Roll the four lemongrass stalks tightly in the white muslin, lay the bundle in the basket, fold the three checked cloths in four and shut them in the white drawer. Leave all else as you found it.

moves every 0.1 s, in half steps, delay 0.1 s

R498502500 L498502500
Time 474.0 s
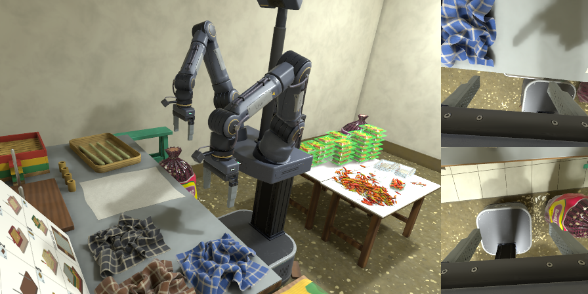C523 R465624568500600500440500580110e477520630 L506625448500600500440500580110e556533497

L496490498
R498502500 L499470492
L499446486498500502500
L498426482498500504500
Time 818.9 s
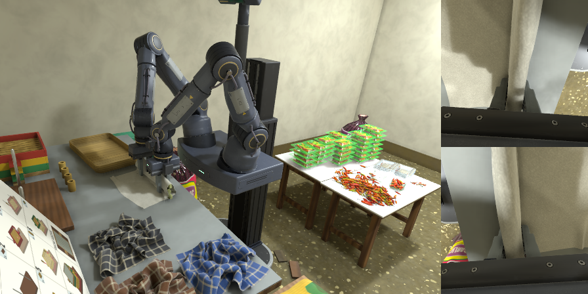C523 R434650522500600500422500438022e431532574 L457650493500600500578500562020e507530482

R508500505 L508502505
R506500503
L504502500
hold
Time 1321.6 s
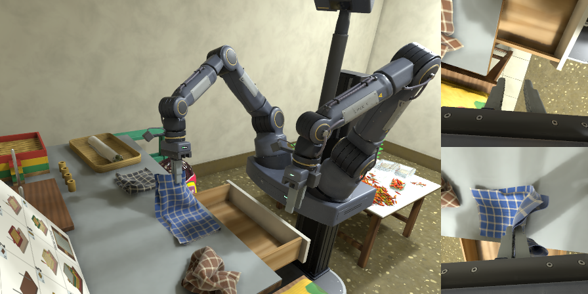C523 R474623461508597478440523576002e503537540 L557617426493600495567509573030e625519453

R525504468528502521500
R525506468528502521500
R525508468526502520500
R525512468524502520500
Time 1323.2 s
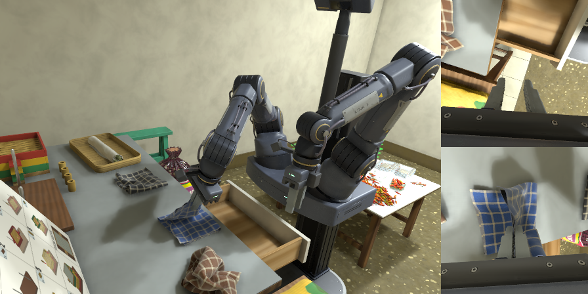C523 R488632442472592526446463575002e526553499 L557617426493600495567509573030e625519453

hold
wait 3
R502506500504502502500
R504514498508502505500
R507524495511500509500
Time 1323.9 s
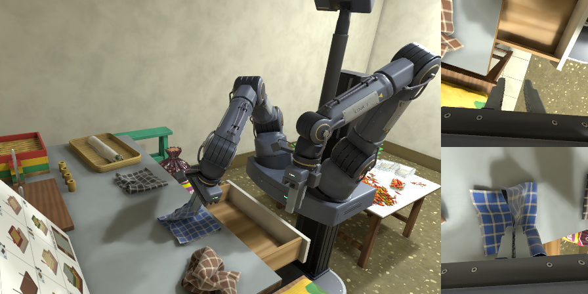C523 R488633442471592528447461575002e526553498 L557617426493600495567509573030e625519453

R507528493513500511500
R509532491515500511500
R511532491515502511500
R509532493515502513500
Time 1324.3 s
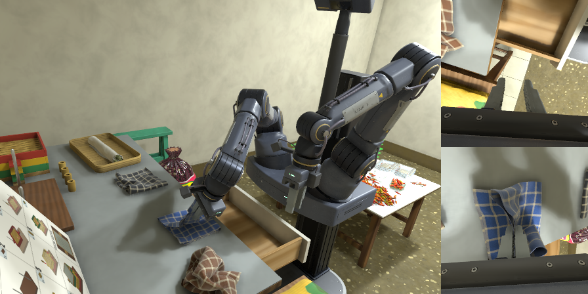C523 R489639440465586536450450571002e530562492 L557617426493600495567509573030e625519453

R507530493515502513500
R507524495513500509500
R504516498507500507500
hold
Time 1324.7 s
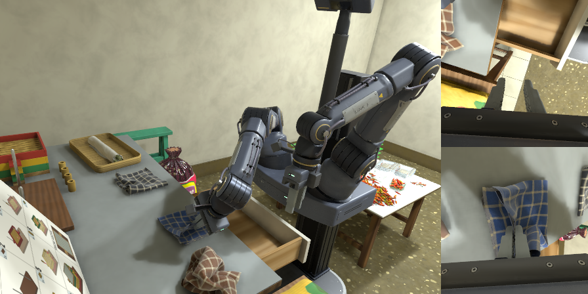C523 R491645438459579545455439566002e534575485 L557617426493600495567509573030e625519453

R502500502
hold
hold
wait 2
R498498504502500500500
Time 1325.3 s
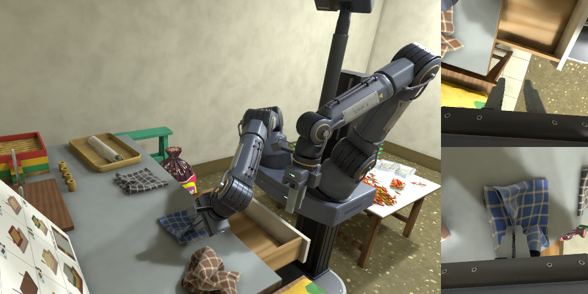C523 R491646438458579545456439566002e534577485 L557617426493600495567509573030e625519453

R495498506
hold
hold
hold
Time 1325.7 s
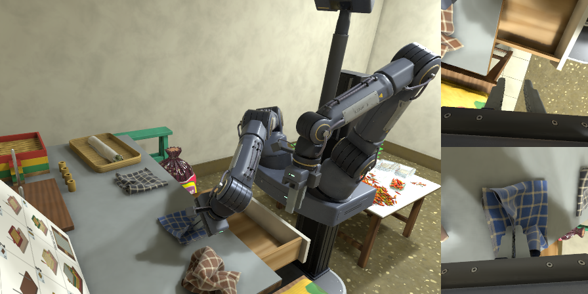C523 R490646439458578546456438565002e534577484 L557617426493600495567509573030e625519453

hold
R502500502498500500514
hold
hold
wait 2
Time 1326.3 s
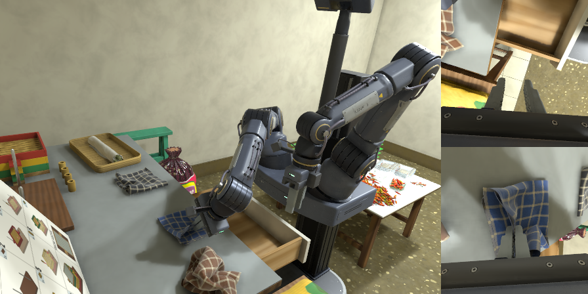C523 R491646438458579545456439566002e534577485 L557617426493600495567509573030e625519453

hold
hold
hold
hold
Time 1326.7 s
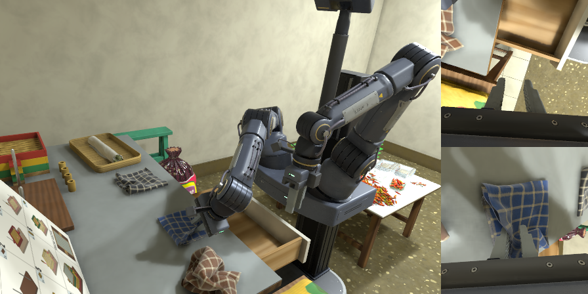C523 R491646438458579545456439566016e534577485 L557617426493600495567509573030e625519453

hold
R507494493
R516492483498500498500
R523486472494500495500
R525478470491498493500
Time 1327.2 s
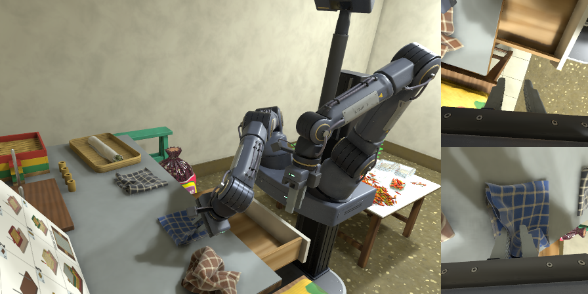C523 R492645437459579545456439566016e535579484 L557617426493600495567509573030e625519453

R520466476485498489500
R516456483479498484500
R509452493476498482500
R504450500476498482500
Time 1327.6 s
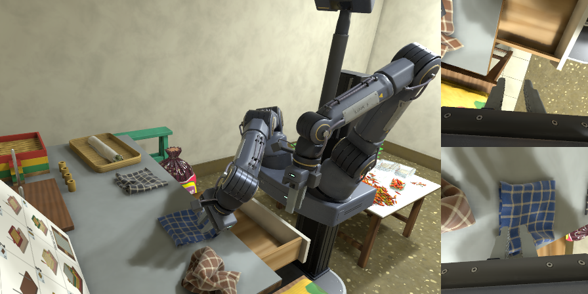C523 R496639431464586537450449571016e535575485 L557617426493600495567509573030e625519453

R495454514478498482500
R488456523477498484500
R485458529479500484500
R485458529479500484500
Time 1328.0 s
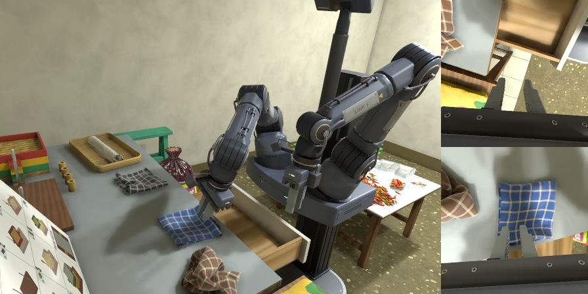C523 R495630432476595521444469577016e529557495 L557617426493600495567509573030e625519453

R485460527479498484500
R488462525481498486500
R492470519487498491500
R495480516493500493500
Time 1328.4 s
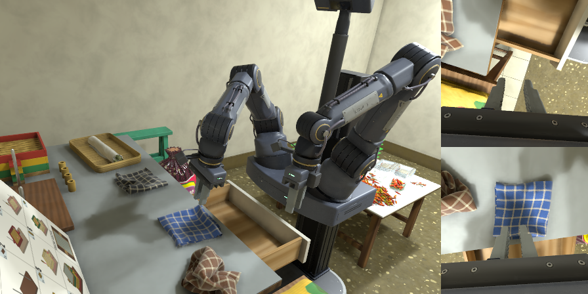C523 R492621438486599507441486579016e522545507 L557617426493600495567509573030e625519453

R497490508496500496500
hold
R500498502
hold
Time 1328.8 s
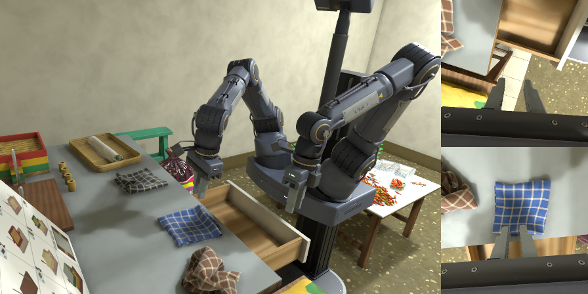C523 R491619439490599503440491580016e520542511 L557617426493600495567509573030e625519453

R500498504498500500539 L500498504500500500512
R493498513494500497500 L493500505500502498500
R482498524487498491500 L483504508
R471498535481498486500 L473506514500504500500
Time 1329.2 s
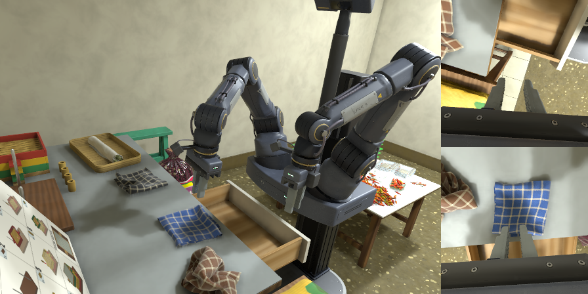C523 R490619441491600500440494580020e520541512 L556617426493600495568508573030e624519452

R462498543476498482500e447482573 L464508515500504500500
R460496546474498480500e442488581 L462508517500504500500
R457494548474498480500 L462510517500504498500
R462494547474498480500 L463510515500504500500
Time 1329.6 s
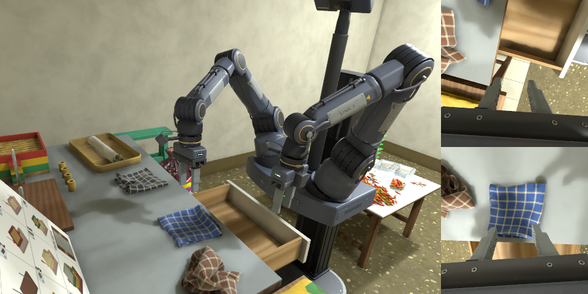C523 R482619449504598483439516578055e510538526 L549619429494600495570508571042e619520449

R462494547474498480500 L463510515500504500500
R464498545476500480500 L462510517500504500500
R466500541478502478500 L460510520500504500500
R473504534484508476500 L460510522500504500500
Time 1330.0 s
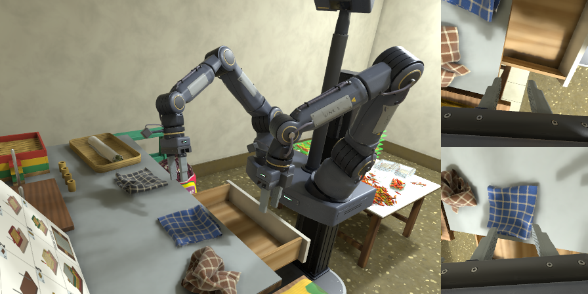C523 R474618458519592466443539573055e501538542 L540622432494600496572507569042e611522446

R477508528492514473500 L456510524500504500500
R482512524497518472500 L453512528
R482512520497518472500 L453512528500502500500
R482512522497518472500 L455512530500502500500
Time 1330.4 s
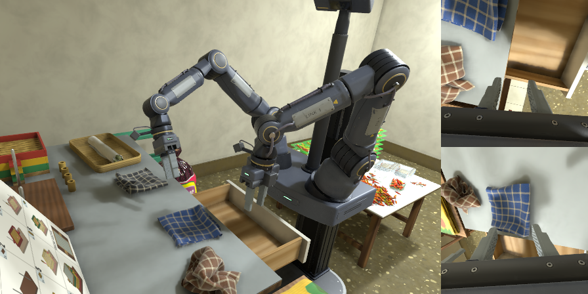C523 R469620464532585458459552575055e494542548 L531624437495600496574507567042e602524444

R482512524497516472500 L453510530
R482510524497516472500 L453510530500502500500e450520493
R482510522497518472500 L455512528500502498500
R482510520497518472500 L455512528
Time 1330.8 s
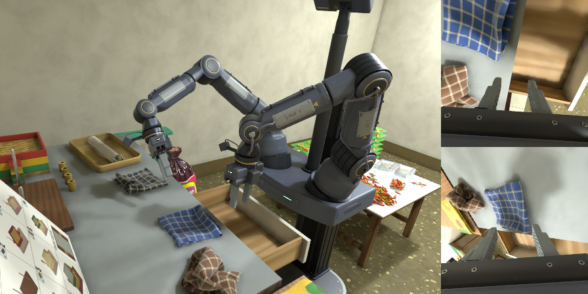C523 R465623469543576451481561577055e489548552 L521627443495600496575506566042e592527443

R482512520497516472500 L453510528500502500500
R482510522497516472500 L453512528500504500500
R482510520497516472500 L451514530
R486508517498514480500 L449516535
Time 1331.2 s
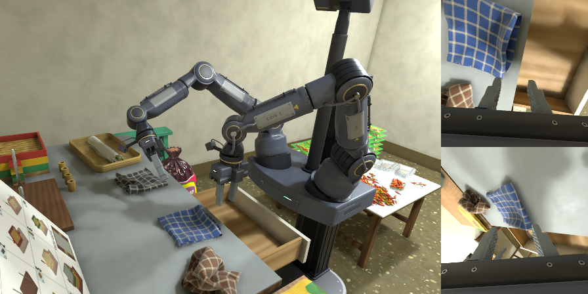C523 R461625473551565444503564577055e484555555 L511629448496600496576505565042e582531444

R489506513497508488500 L444518539500502502500
R495504512499504494500 L440520545500504502500
R497504508 L437524548500504500500
R497502506 L439524551500504500500
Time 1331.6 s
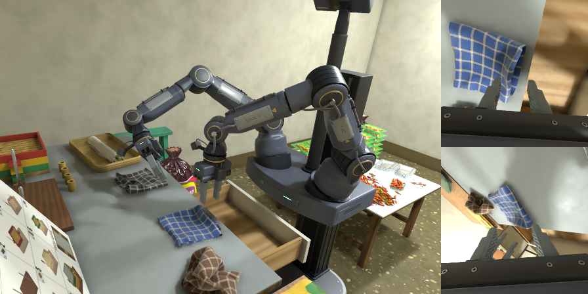C523 R458627475553560440513564575055e481559557 L498634457496600496577505563042e570537447

R497502506 L443522547
R497502506 L457516534500502502500
L474510522
L489504511
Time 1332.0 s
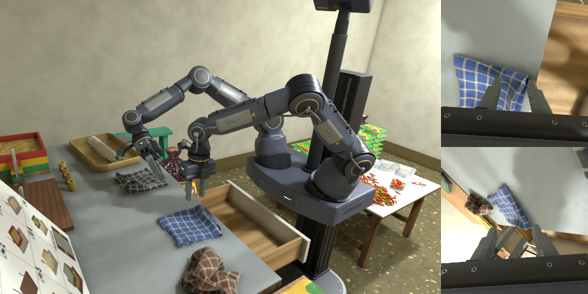C523 R457628477553560440513564575055e481559558 L487638465496600496578505562042e559544452

hold
hold
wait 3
R504498498 L502498498
R506498499
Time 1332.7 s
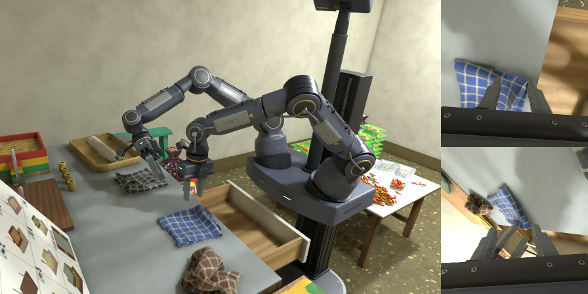C523 R457628477553560440513564575055e481560558 L486639466496600496578506562042e557545453

hold
hold
hold
L512502497500502500500
L521506494
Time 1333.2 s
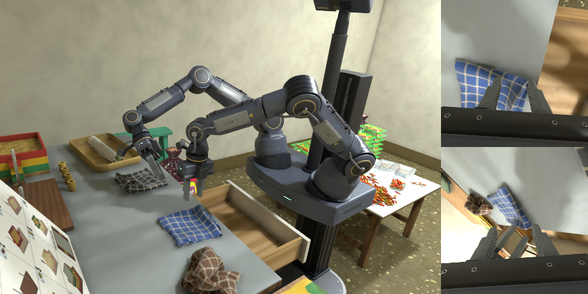C523 R458628476553560440513564575055e481559558 L486639466496600496579506562042e557545453

L527512490500502500500
L531516491
L523524492
L514530495
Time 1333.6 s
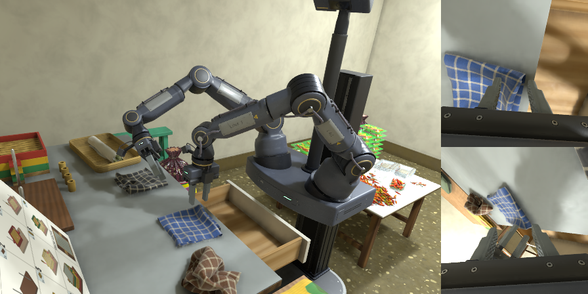C523 R458628476553560440513564575055e481559558 L491642464496600496579506561042e560544452

L506538499
L504538500
L502530500
L502518500
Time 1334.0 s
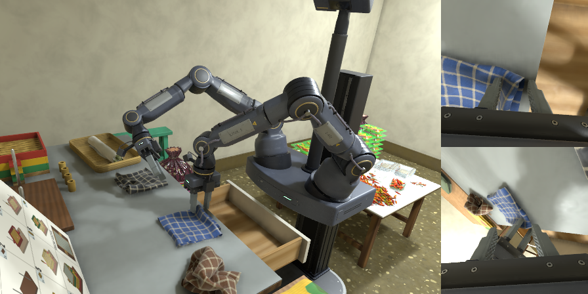C523 R458628476553560440513564575055e481559558 L492649464496600496579505561042e558546451

hold
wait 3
L502498498500500500492
hold
hold
